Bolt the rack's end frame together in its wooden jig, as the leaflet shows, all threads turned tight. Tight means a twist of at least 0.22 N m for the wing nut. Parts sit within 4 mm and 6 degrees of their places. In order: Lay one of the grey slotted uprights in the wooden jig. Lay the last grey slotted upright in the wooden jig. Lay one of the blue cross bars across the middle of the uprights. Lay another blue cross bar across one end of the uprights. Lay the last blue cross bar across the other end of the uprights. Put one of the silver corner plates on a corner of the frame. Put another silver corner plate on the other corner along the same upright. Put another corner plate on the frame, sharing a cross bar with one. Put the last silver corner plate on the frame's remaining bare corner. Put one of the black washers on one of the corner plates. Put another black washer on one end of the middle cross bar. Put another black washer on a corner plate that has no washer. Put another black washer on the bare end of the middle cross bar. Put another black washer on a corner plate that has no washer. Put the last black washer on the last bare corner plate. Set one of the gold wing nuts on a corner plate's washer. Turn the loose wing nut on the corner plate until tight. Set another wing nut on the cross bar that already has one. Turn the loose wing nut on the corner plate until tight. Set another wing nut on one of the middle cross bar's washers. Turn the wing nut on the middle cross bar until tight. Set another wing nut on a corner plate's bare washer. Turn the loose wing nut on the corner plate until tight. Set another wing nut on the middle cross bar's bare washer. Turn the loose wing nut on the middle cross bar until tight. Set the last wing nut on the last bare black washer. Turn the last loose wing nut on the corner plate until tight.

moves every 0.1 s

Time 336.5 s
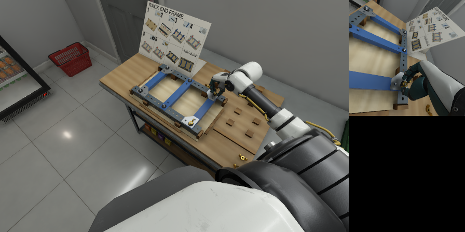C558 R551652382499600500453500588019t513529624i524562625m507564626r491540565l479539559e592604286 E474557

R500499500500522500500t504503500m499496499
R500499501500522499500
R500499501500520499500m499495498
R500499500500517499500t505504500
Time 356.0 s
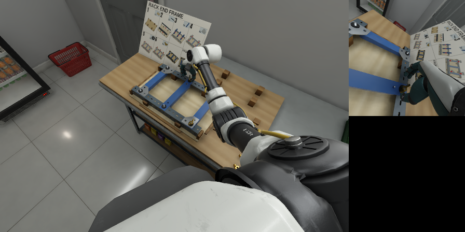C558 R517653408500600500439500579047t510514624i523576625m507577625r490540566l478539559e543611311 E474557

R485498503500492500500t506500500
R487498507500491500500t506502500
R489498509500492500500t505504500
R494497511500492500500t504506500
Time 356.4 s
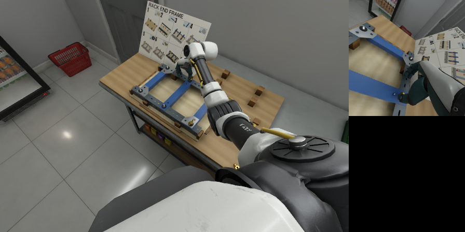C558 R512653411501600500430501571051t515511625i523576625m507577625r490540566l478539559e538607316 E474557

R498497511501493500500t503508500
R503497511501494500500t501509500
R507497510501495500500t499510499
R512497507500495500500t496509499
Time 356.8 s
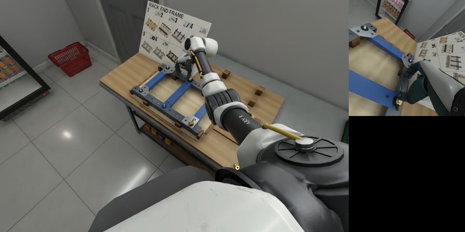C558 R512653415500600500424500565046t521516625i523576625m507577625r490540566l478539559e536600322 E474557

R514497504501496500500t494507499
R516498499501496500500t493503500
R516498495t493500500
R514499490500498499500t493497500
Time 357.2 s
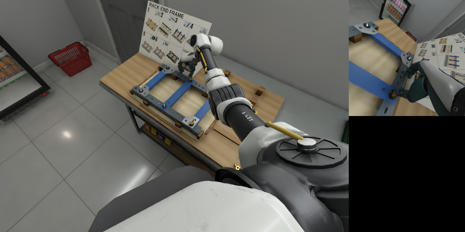C558 R517652415499600501421499561036t517525624i523576625m507577625r490540566l478539559e540598323 E474557

R510499487t495494500
R506500489t496492501
Rt498490501
Rt500490501
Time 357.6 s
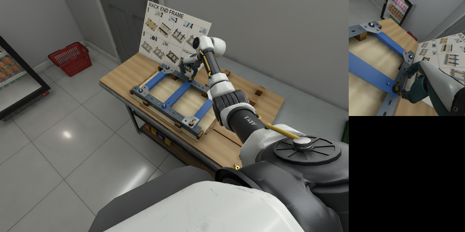C558 R519652413500600501420500560038t511523623i523576625m507577625r490540566l478539559e542601320 E474557

Rt502491501
Rt503493501
Rt504494501
Rt504496500
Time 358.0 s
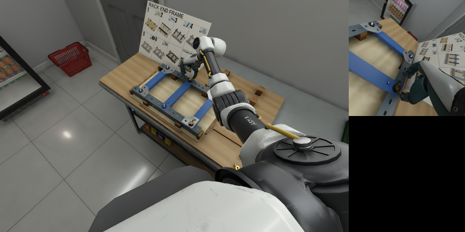C558 R519653412500600500420500560045t512516624i523576625m507577625r490540566l478539559e542601320 E474557

Rt504497500
R500498497t504498500
R500498495t503499500
R500498492t503499500
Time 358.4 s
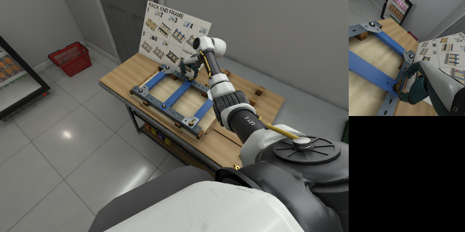C558 R519653412500600500420500560046t514515624i523576625m507577625r490540566l478539559e543602319 E474557

R499498491t503500500
R498498492
R497498492
R496497492t503500500
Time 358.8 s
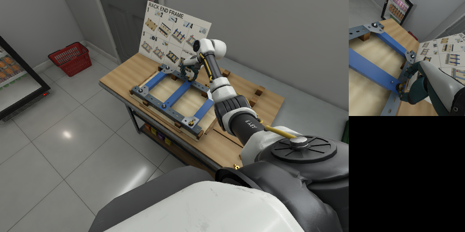C558 R519653409501600501420500560045t515516624i523576625m507577625r490540566l478539559e544605317 E474557

R495498493
R494498494
R493498495t503501501
R492498496
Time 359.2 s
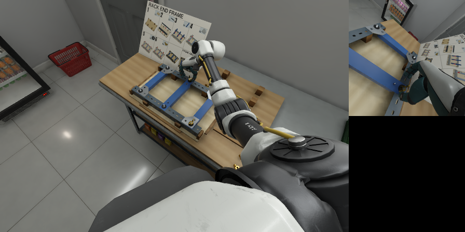C558 R518653408501600500420500560046t515516624i523576625m507577625r490540566l478539559e544606315 E474557

R492498497
R492498498
R492498499t504504500
R491498500500501501500
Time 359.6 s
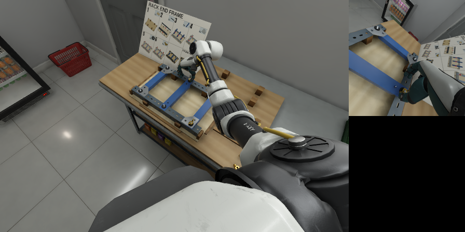C558 R515653407501600500420501560048t513513625i523576625m507577625r490540566l478539559e542607316 E474557

R500498498500500500500t505506499
Rt506508499
Rt506508499
Rt504506499
hold
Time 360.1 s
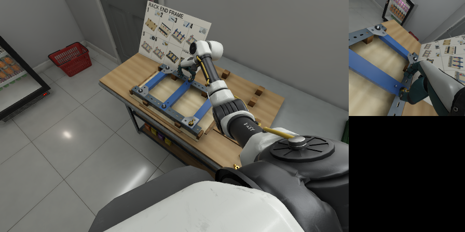C558 R516653407501600500420501560045t515516624i523576625m507577625r490540566l478539559e543607315 E474557

Rt504506499
Rt504504500i500502500m500501500
R499497500501502501500
R501497501501504501500
R503497501500506501500
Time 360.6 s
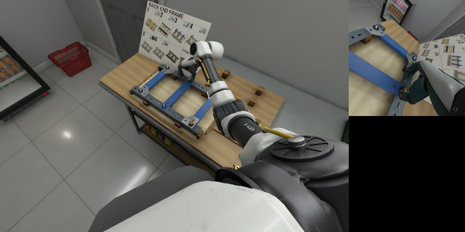C558 R516653408500600500422500562046t517517624i523578625m507577625r490540566l478539559e543607315 E474557

R504497501500506501500t503504500
R503497501t502503500
Rt500502500
hold
Rt498501499
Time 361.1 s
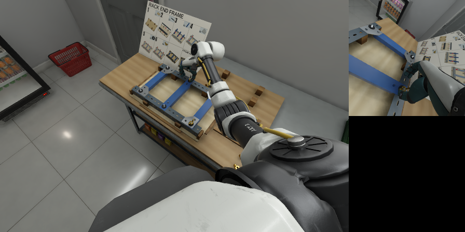C558 R517653408500600500424499565045t517518624i523578625m507577625r490540566l478539559e544607315 E474557

hold
R500498498t498500500i500489500m500490500
R501498497i500488500m500488500
R503499496t499499500i500488500m500488500
R503498496t500511499i500498499m499498499
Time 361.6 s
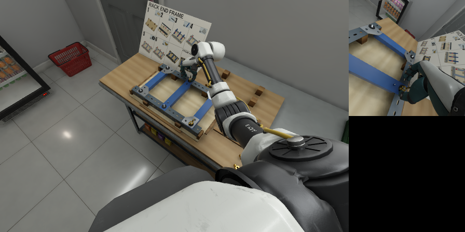C558 R518653408500600500424499565033t516518624i523566625m507566625r490540566l478539559e545608314 E474557

R503498496t499503500i500497500m500497500
R502498496t499511500i500497500
R503499496t500510498i499493499m500494498r500500499
R502498496t500502500i500499500m500499500r500500501
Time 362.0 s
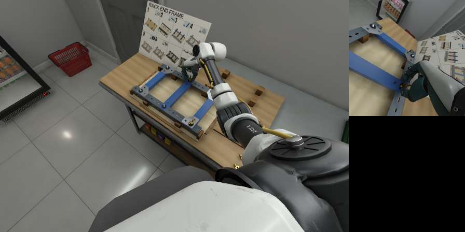C558 R519653407500600500424499565018t515529624i523562625m507562625r490540566l478539559e547608313 E474557

R502498497t500501500i500501500
R501498497t501514496i500494498m499494498r500500499l501500499
Rt503529489i498486495m499486494r500500497l501500497
R500498498t500496501i500502501m500502501r501500500l500500501
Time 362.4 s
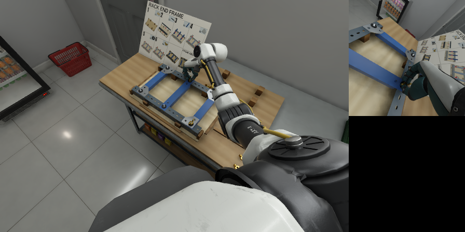C558 R520653406500600500424500565005t515536622i523555623m506559623r490540565l479539558e548609313 E474557

R499497499t500494503i501508503r500500501
Rt500493503m500505502r500500502l500500502
Rt500498502m500502501
R500498498500501499500t500501500
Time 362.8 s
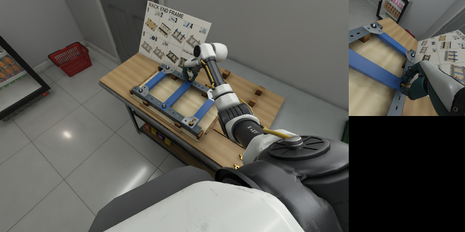C558 R520653406500600500424499565018t515530625i523562626m506563626r490540566l478539560e548609313 E474557

R500498498500505500500
R500498498500509500500
R499499499500515500500
R499498499500519499500
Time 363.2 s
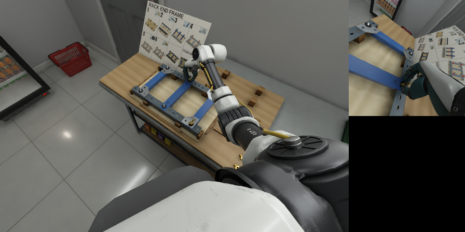C558 R520653406500600500430500571017t515531625i524563626m506563626r490540566l478539560e547611311 E474557

R498498499500521500500
R499498499500522500500
R499498500500522500500
R499498500500522499500t501500500
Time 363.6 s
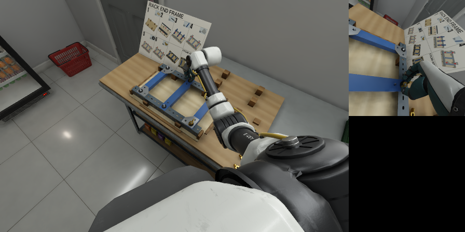C558 R520653407500600500456500590018t513530625i524563626m506564626r490540566l478539560e544614307 E474557

R499499500501522499500t503501500m500498499
R500499499501522499500
R500498499500522500500t504503499
R500498500500522500500t505503499m499497499
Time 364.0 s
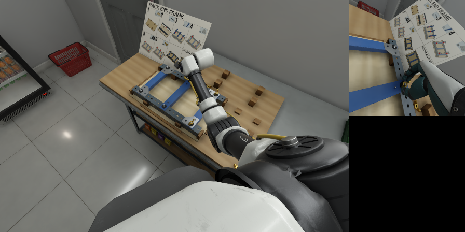C558 R520653407500600500484500599019t512530625i524563626m507565626r490540566l478539560e539616305 E474557

R500498500500522500500
R500498499500522499500m499496499
R500498499500521499500t506504500
R500498499500519499500t507504499m499495498
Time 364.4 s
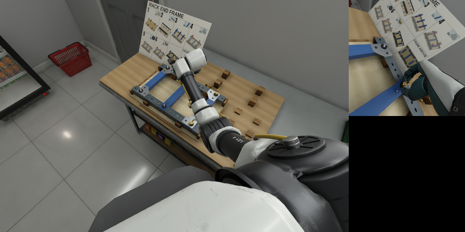C558 R520653407500600500513500599020t512529624i524563626m507565626r490540566l478539560e533616305 E474557

R500498499500515500500t507505499
R500498499500510500500t508505499
R500498499500507500500t508505499m498494498
R500498499500507500500t509506499
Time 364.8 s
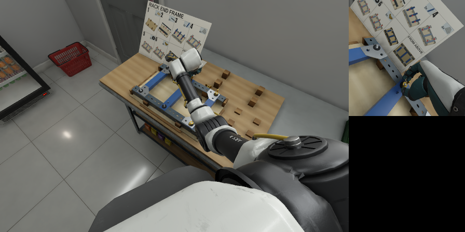C558 R520653407500600500527500596020t513529624i524563626m507565626r490540566l478539560e530615305 E474557

R500498498500507500500
R500498498500507499500t509507499m499493497
R500498498500507499500t510507499
R500498498500498500500t510508499m499492497
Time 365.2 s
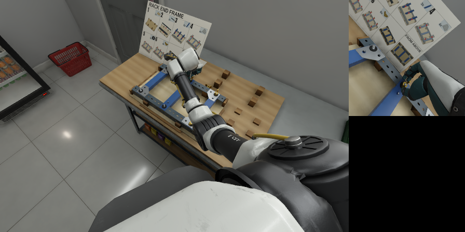C558 R520653407501600500536500593019t513529624i524563626m506565626r490540566l478539560e528615306 E474557

Rt511508499
hold
R499498499m499491497
Rt510508498
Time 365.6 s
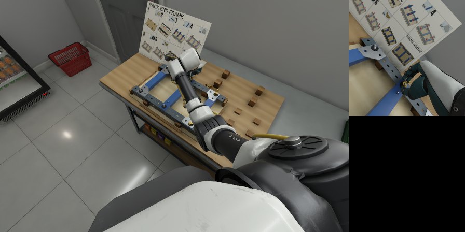C558 R520653407500600500531500595019t514530625i524563626m506564626r490540566l478539560e529615306 E474557

R499498499500498500500t511506498i500502500m499493497
R500499498500489500500
R500499498501480500500m499494496
R500498497501475500500
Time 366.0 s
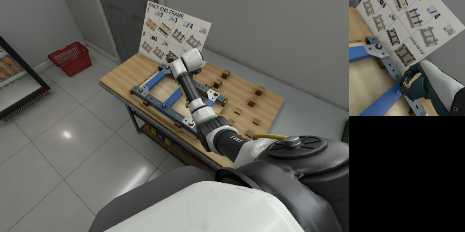C558 R520653407500600500518500598019t517530624i524564626m506563625r490540566l478539560e532616305 E474557

R499497497500476501500t508505498
R499495498500481501500t506503499m499496498
R499491499500486500500t503502499
R498485498500490500500t501501500
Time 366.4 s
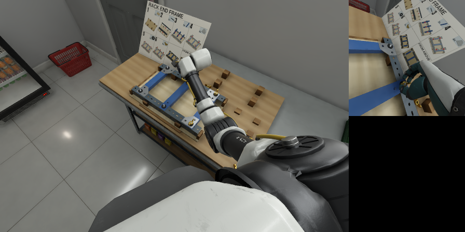C558 R520652407500600500490500599016t522532624i524565626m505561623r490540566l478539560e537616305 E474557

R500482499500494500500t499501500m500499500
R503486499500499500500t498501500m501502502
R511492500500505500500t495497501m501504503
R524496502500512500500t495496501m501504502
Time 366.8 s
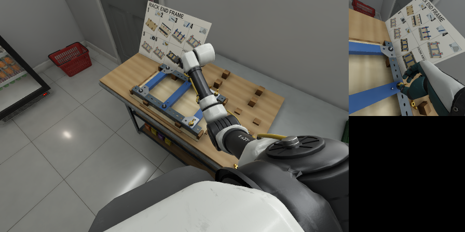C558 R521648407500600500487500599016t519532624i524565626m506562625r490540566l478539560e540615306 E474557

R536497504500519500500t496497501
R544498505500523500500
R547498505500525500500
R546500505500525500500
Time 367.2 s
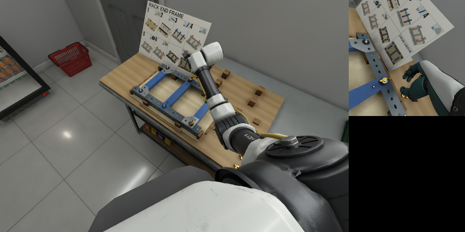C558 R535647409499600500511500599020t516529625i524565626m506564626r490540566l478539560e546614307 E474557

R540505504500522499500
R527517502501515499500
R515526501501508499500
R505527499
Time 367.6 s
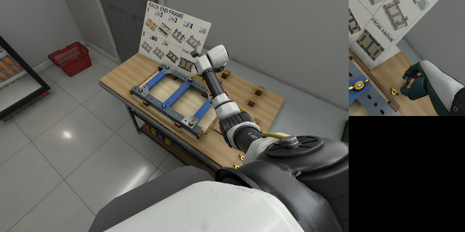C558 R549654411500600500537500593020t516529625i524565626m506564626r490540566l478539560e549613308 E474557

R501519499500501500500
R499510498
hold
hold
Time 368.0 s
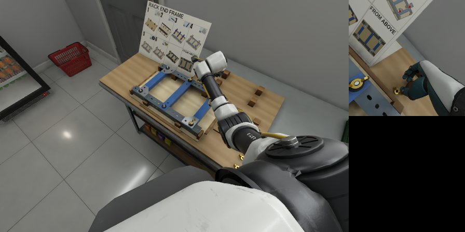C558 R550660411499600500538500592020t516529625i524565626m506564626r490540566l478539560e548614307 E474557

R499501499
R498504499
R498508499
R499511499
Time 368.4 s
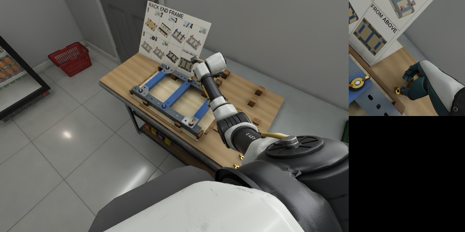C558 R549661411500600500538500593020t516529625i524565626m506564626r490540566l478539560e547614308 E474557

R500511499
R500509498
hold
R499501498
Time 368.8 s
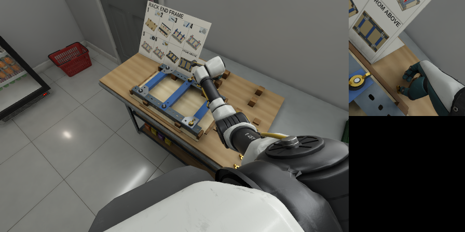C558 R550666411500600500538500593020t516529625i524565626m506564626r490540566l478539560e546614307 E474557

hold
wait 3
R500499499t500500499
R500499501
R501499504
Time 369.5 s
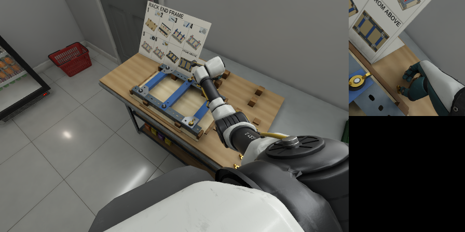C558 R550666412500600500538500593021t515529624i524565626m506564626r490540566l478539560e546614308 E474557

R501499507
R501498508
R501499508t500501500
R501499508
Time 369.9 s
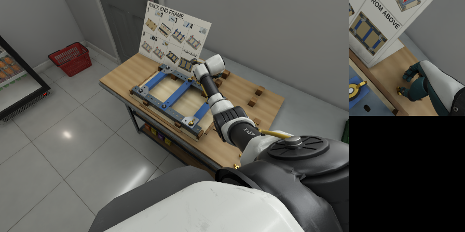C558 R550666415499600500538501593021t515528624i524565626m506564626r490540566l478539560e544611311 E474557

R501499507
R501499507
R500499506
Rt501503500
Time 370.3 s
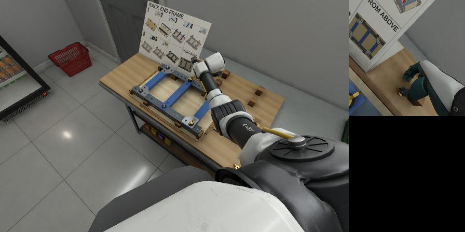C558 R551666418500600500538501593022t514527624i524565626m506564626r490540566l478539560e542607315 E474557

hold
hold
hold
R500495499
R500492499t502502500
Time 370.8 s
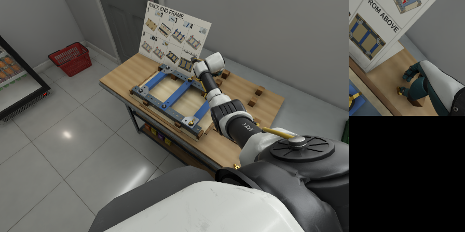C558 R550666418500600500538500593021t514529624i524565626m506564626r490540566l478539560e542607315 E474557

R500487499t501501500
R500484498t500499500
R500477498
R499473496
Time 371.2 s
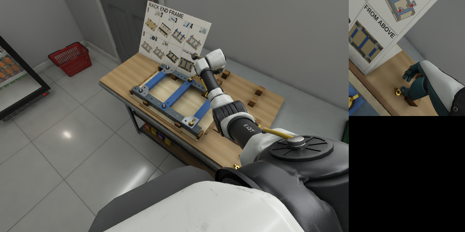C558 R551662418500600500538500592020t515530624i524565626m506564626r490540566l478539560e543608314 E474557

R495480487501499499500
R492493478
R494510480
R497517491
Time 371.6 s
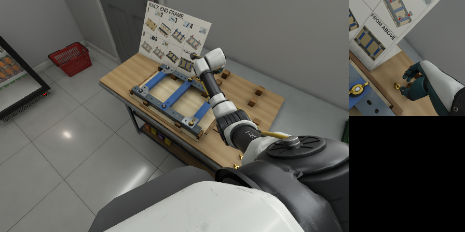C558 R549657413501600501537499593021t515529624i524565626m506564626r490540566l478539560e546613309 E474557

R499515498
hold
hold
hold
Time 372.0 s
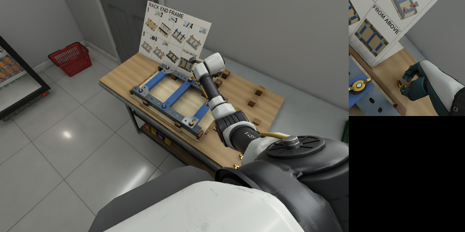C558 R548662412500600501537499593021t515529624i524565626m506564626r490540566l478539560e546613308 E474557

hold
R500498498500499500500
R500500499500498500500
R500507499
R499514499
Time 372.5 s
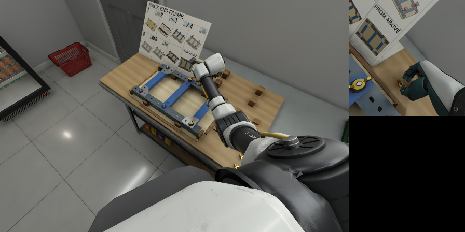C558 R549663412500600501536499593021t515529624i524565626m506564626r490540566l478539560e546613308 E474557

R499516499
R499512499
R500506499
hold
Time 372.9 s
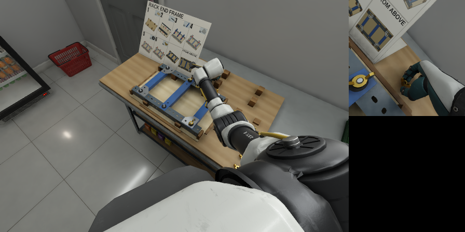C558 R548668413500600501536499593021t515529624i524565626m506564626r490540566l478539560e544613309 E474557

hold
Rt500505500i500494500m500494500
hold
Ri500494500m500494500
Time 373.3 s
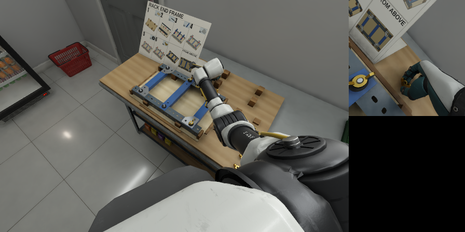C558 R548668413500600501536499593015t515530625i524560626m506560626r490540566l478539560e544613309 E474557

Rt500506500i500494500m500494500
Ri500494500m500494500
Rt500504499i500498499m500498499
Rt501510497i499497498m500497498r500500498l500500499
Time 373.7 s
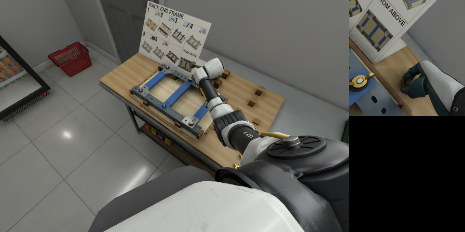C558 R549668413500600501536499593010t515531626i524556626m506556626r490540566l478539560e544613309 E474557

Rt501515494i498495497m500495496r500500497l501500497
Rt501517494i498493497m499494496r500500497
Rt501515495r500500497l501501497
Rr500500497
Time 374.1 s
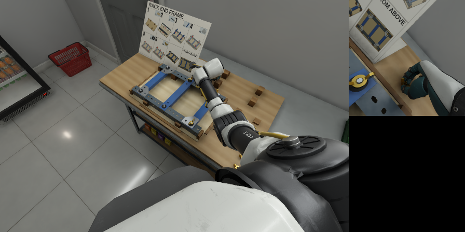C558 R549668413500600501536499593008t515533624i523557625m506556625r490540563l479539557e544613309 E474557

Rm500494498r500500497l500500498
Rr500500497l500500498
hold
R500498498r500501497l500501498
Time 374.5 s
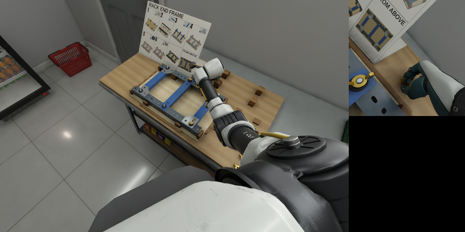C558 R549668413500600501536499593008t515533624i523557625m506556625r490540559l479540554e544613309 E474557

R500495498
R500490499
R500483499t500514496r500501499l500501498
R500473499
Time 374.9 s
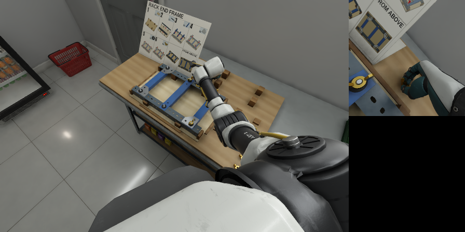C558 R549666412500600501536499593008t515534624i523557625m506556625r490541557l478541552e545613308 E474557

R499462498
R497456495500501500500m500494497r499501499
R495457487500503500500
R490466476500506500500
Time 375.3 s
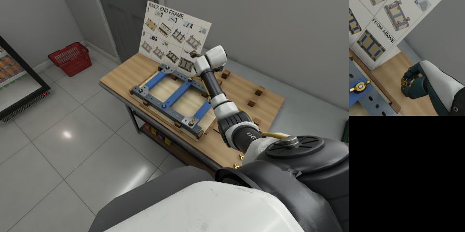C558 R548651411500600501537499593008t515534624i523557625m506556625r490542556l478542551e548613307 E474557

R483480463499510500500
R481492459499511500500
R484497466499509500500
R491499478499506500500
